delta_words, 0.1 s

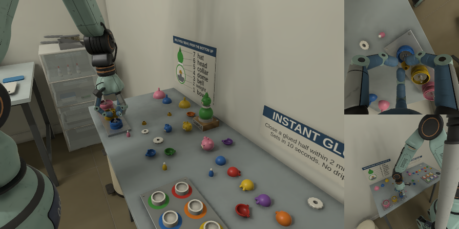R -214 379 714, 6 100 -6, -78 8 61, 18, tips 0 -16 131, 16 7 132, -16 7 131. Base. Camera 1239, -2 47 88, 100 4 0

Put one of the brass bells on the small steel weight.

R down 2 close 15t500500500i496500499m504499498
